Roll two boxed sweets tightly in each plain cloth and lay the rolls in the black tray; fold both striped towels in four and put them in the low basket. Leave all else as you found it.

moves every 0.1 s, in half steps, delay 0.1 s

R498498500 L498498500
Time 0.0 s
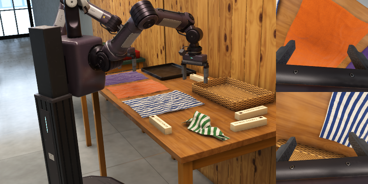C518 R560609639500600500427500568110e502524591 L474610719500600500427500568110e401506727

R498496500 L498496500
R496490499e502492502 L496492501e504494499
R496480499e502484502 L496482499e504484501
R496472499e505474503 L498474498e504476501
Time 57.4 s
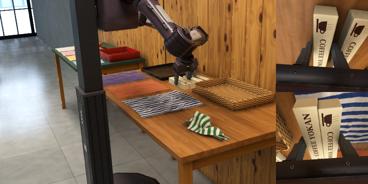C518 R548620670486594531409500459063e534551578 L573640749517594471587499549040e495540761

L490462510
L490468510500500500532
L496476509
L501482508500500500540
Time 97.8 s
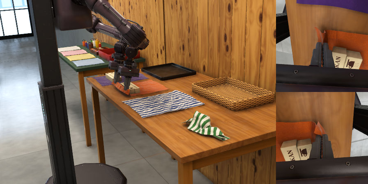C518 R473635702476597490411474462002e491549639 L455636743477597490589526538002e421550799

R514492508488500525500e535464559 L513492506488500525500e562462483
R514494508490500524500e527468560 L513494506490500524500e560466475
R513496506492500522500e518474556 L511496506492500522500e555472470
R513498506493500518500e512478555 L511498506491500518500e547476467
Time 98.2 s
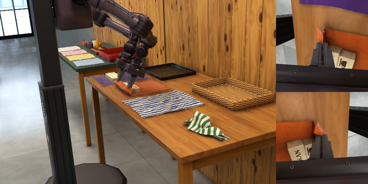C518 R476634704458589481418454465002e499541651 L459634745458589482582545535002e434541796

R511502504494500513500e508482553 L511500504492500514500e541480466
R509502504494500511500e502486546 L509498504496500511500e535484467
Re501494530 L505498503e522492478
R500498500 Le510496490
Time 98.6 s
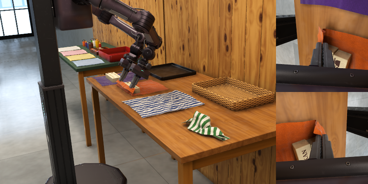C518 R479634705448582477424443468002e501537661 L461634746448582477576557532002e443537790

L496498499500500500500
hold
L498500500
R504502497504500491500e506492491 L499502506502500491500
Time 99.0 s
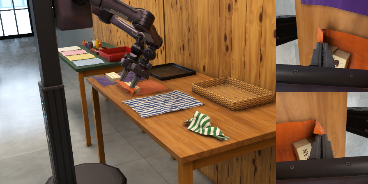C518 R480634705448582477424443468002e501537662 L462634746448582477576557532002e443536789

R508504497507500482510e514480477 L500504510507500482505e492482532
R504504497509500480505e516476477 L499504508509500480500e494472534
R499504496507500482508e513478481 L497502505509500482508e496476525
R501502496507500482500 L499504504509500482500
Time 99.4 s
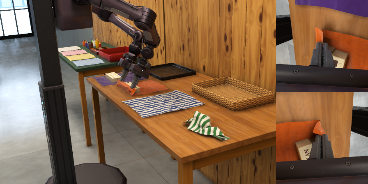C518 R481635705456588481419452466002e503533658 L462635747456588480581548534002e442533794

R500502500507500482500 L500504502507500482500
R502502502509500482500 L502502502507500482497
R505502503509500480500 L506500501509500480500
R509502504509500480500 L509502504511500480500
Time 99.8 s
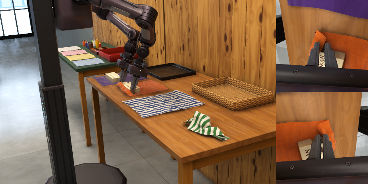C518 R481635705468594486414465463010e505531652 L463636748468594486586535536010e439531799

R513502506509500480500 L513502506509500480500
R516502507509500480500 L516502507509500480506
R518502507509500482500 L516502509509500482500
R518500509507500482500 L516500507507500482500
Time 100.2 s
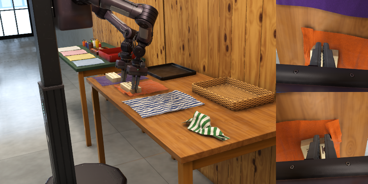C518 R484636706483598492410481462010e505530649 L466636749483598493590519538004e437530802

R518498509507500484500 L518498507505500485500
R518498507506500487500 L518498509506500487500
R518498507506500487500 L518498507506500487500
R516500507504500489500 L516500507504500489500e504492501
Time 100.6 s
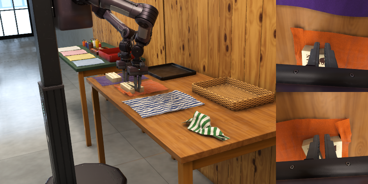C518 R489636708494600498408494461010e505530647 L470636751494600498592506539010e435529804

R516498507503500493500e505492507 L516498507503500493500
R514486508 L513486506
R511474506 L511476506
R509468502 L509468504
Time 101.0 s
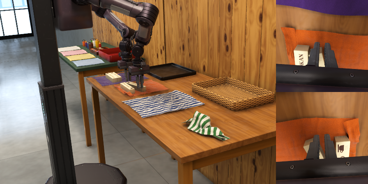C518 R492635710500600500408500461010e506528647 L474635753500600500592500539010e436528804

R507466503 L507466503
R502478502 L502476502
hold
R498498498
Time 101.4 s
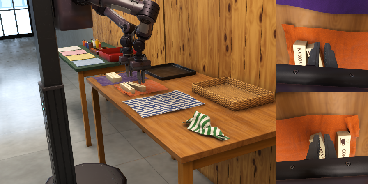C518 R494629711500600500408500461010e507525646 L476629754500600500592500539010e436525806

hold
R500498502 L498500498500502500500
R507500515 L494498499500508500500
R514502530 L490498500500514500503
R518502541500502498500 L486498503500518498500
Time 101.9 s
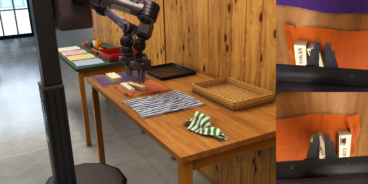C518 R495629712500600500408500461010e507526647 L475629753499600500593500537010e436525806

R520502545 L486496503500520498504
R517504540 L486496501500522500500
R514506532 L484498499500524500500
R506512523 L484498499500526500500
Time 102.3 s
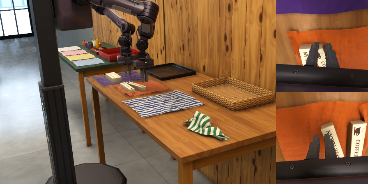C518 R499630721500600500408500462010e507527656 L473629754500600500598500522014e435524807

R501518518 L484496499500526500503
R500528512 L482496499500526500500
R500532510 L482496499500528500500e504486501
R498528509 L484496499500528500500
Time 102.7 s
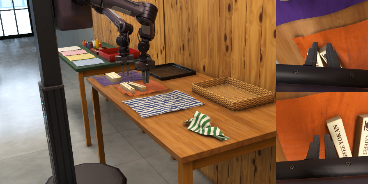C518 R501633726500600500408500462010e505529661 L470628754500600500600500505017e435522808

R499518504 L483496497500528500504
R494510499 L483498497502528500500
R493502497 L483498497500528500500
R489498494 L483498495500528500500
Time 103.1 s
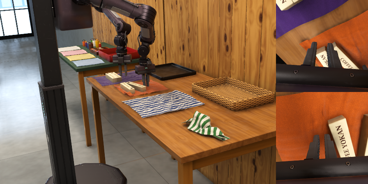C518 R501639727500600500408500462010e504532663 L466628754500600500599500483021e435520809

R484498493 L485498495500528500500
R480500491 L484498493500528500500
R478500490 L484500493500530500500
R478500490 L484502493500530500500
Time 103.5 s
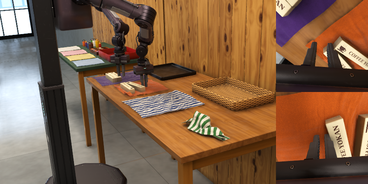C518 R498639726500600500408500462010e504532662 L463628753500600500593500462021e435519809

R478498490 L484502491500532500500
R480498491e502498498 L486502488500532500500
R480500491e502498500 L486504488500534500500e514492489
R487500494 L484506489500534500500
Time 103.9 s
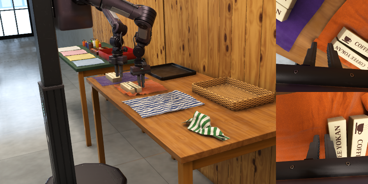C518 R494639724500600500408500462010e504532661 L460628751500600500581500441021e436518808

R491498496 L484504489500532500500
R495492497 L486504488500532500500
R500484498 L486504488500530500500
R504472497 L486504488500528500500
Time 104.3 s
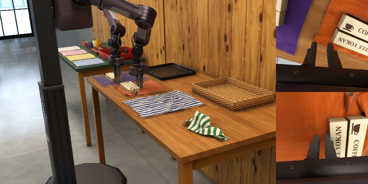C518 R491639723500600500408500462010e504532660 L457629749500600500563500422021e439517807

R506466497 L486504490500528500500
R508466497 L488504492500524498500
R504472497 L491504494500520498500
R502482498 L493502495500512500500
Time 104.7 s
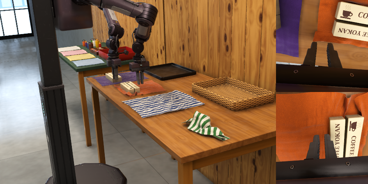C518 R493633723500600500408500462010e506529658 L454631746500600500543500410021e440517805

hold
hold
hold
hold
R495498495500492500500
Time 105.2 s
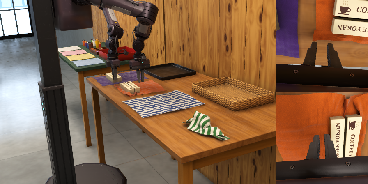C518 R493630722500600500408500462010e506528657 L453631746500600500538500407021e441517805

R492498491500484500503
R492496487500482500500
R490496488500480500505
R490496488500476500500
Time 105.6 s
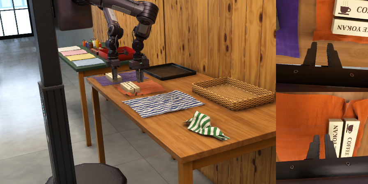C518 R492630721500600500412500453010e506527656 L453631746500600500538500408021e441517805

R489494486500474500506
R489494484500474500500
R489494484500474500500e505486493
R489496484500472500500e505484495
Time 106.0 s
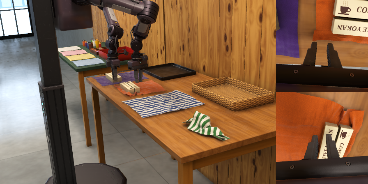C518 R490629718500600500422500437016e507526654 L453631746500600500538500408021e441517805

R487496484500472500503
R487496482500472500500
R487496482500470500500
R487496482500470500500
